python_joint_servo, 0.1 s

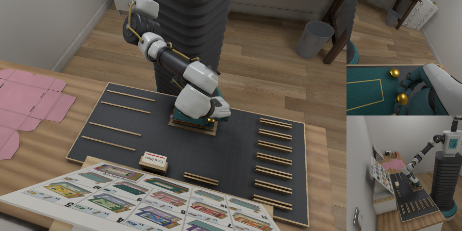R joints 18 43 79 78 -93 -78, 424 -417 77, 0 0 -100, 26 96 0, 18, tips 16 28 124, 24 59 125, 7 62 125, -10 40 65, -21 39 58. Torso joints 428. Base. Camera 600 -789 725, -37 38 -85, 75 66 -3
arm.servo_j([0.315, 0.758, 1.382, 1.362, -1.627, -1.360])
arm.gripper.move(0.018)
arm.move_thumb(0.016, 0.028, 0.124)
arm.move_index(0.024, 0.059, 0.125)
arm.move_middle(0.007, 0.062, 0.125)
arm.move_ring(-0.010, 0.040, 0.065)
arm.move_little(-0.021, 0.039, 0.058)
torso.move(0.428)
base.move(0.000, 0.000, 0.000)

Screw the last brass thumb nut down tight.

arm.servo_j([0.084, 0.870, 1.610, 1.353, -1.242, -0.875])
arm.gripper.move(0.002)
arm.move_thumb(0.017, 0.041, 0.121)
arm.move_index(0.022, 0.051, 0.123)
arm.move_middle(0.006, 0.056, 0.123)
arm.move_ring(-0.010, 0.040, 0.062)
arm.move_little(-0.020, 0.040, 0.055)
